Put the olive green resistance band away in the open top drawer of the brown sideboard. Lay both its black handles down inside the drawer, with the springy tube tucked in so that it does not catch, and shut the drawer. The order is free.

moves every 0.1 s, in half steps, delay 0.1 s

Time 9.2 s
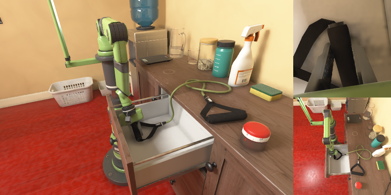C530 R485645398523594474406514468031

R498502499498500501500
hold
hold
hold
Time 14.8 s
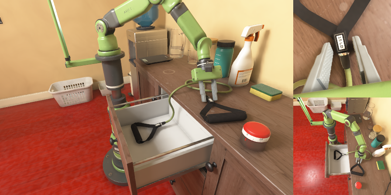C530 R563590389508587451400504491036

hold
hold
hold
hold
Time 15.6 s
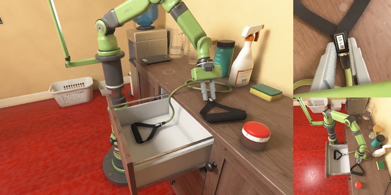C530 R562588389508587451400504491022

R485450495
R485456493
R491468495
R494482498
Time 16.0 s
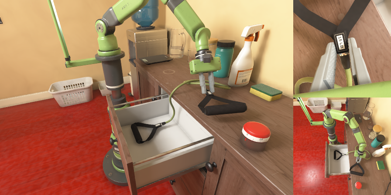C530 R560580388508587451400504491022

hold
hold
hold
R482500499503492503500
R456500499509484505500
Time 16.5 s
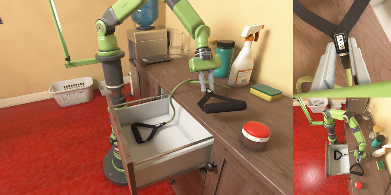C530 R559579388508587452401504491022

R428500497513474504500
R411500498516468503500
R397500496514464502500
R390498496511466499500
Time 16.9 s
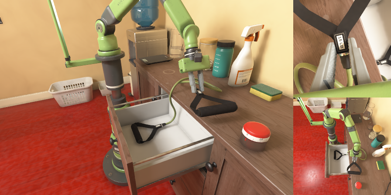C530 R545579387514591462404504473022

R391498494506470493500
R393498493503474490500
R408500493498478493500
R420502495495482496500
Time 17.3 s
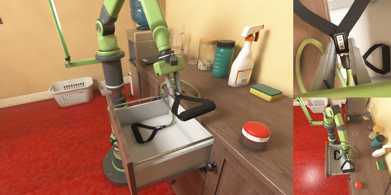C530 R523579386526592469412509454022

R429506493492484500500
R421518491488486498500
R420536488489486497500
R432568490490490497500
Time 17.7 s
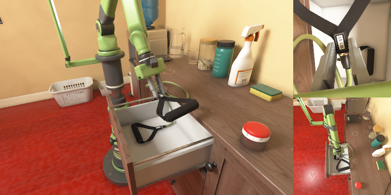C530 R508581385531589467417508445022

R458596494492494500500
R482614497493498502500
R494620498493498502500
R500620500
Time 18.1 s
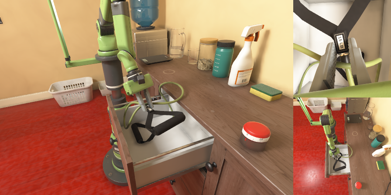C530 R500604383532587463419505441022

R499620502498500501500
R500618500
R500620500
R500610500
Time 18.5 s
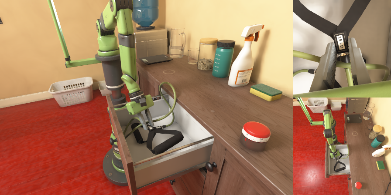C530 R500625383532587463419504441022

R499600502
R500576500
R500556500
R500528500
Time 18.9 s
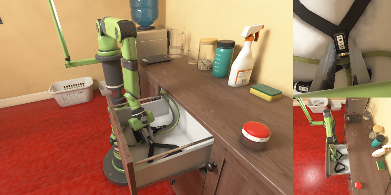C530 R501643383532587462419504441022

hold
hold
hold
hold
